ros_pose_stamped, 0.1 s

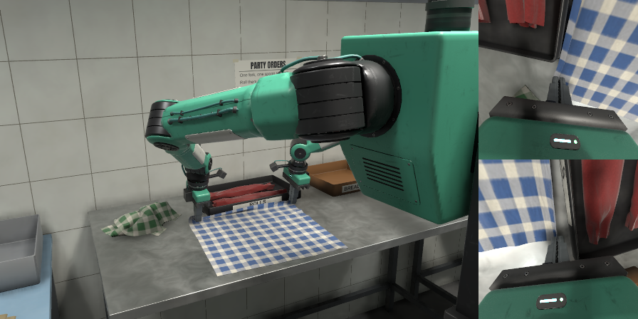R 715 -161 16, 20 -1 -98, 98 -7 20, 2. L 757 202 16, 20 -3 -98, -98 8 -21, 2. Base. Camera -421 677 567, 85 -46 -27, -48 -87 -3
right_pose: {position: {x: 0.7150, y: -0.1607, z: 0.0157}, orientation: {x: 0.729, y: 0.677, z: 0.073, w: 0.072}}
right_gripper: {position: 0.0019}
left_pose: {position: {x: 0.7574, y: 0.2020, z: 0.0155}, orientation: {x: -0.674, y: 0.732, z: -0.081, w: 0.065}}
left_gripper: {position: 0.0023}
base: {forward: 0.0000, left: 0.0000, turn_left: 0.000}

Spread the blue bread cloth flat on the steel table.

right_pose: {position: {x: 0.7159, y: -0.1629, z: 0.0150}, orientation: {x: 0.729, y: 0.677, z: 0.069, w: 0.073}}
right_gripper: {position: 0.0179}
left_pose: {position: {x: 0.7582, y: 0.2055, z: 0.0137}, orientation: {x: -0.673, y: 0.732, z: -0.079, w: 0.069}}
left_gripper: {position: 0.0264}
base: {forward: 0.0001, left: 0.0000, turn_left: 0.000}
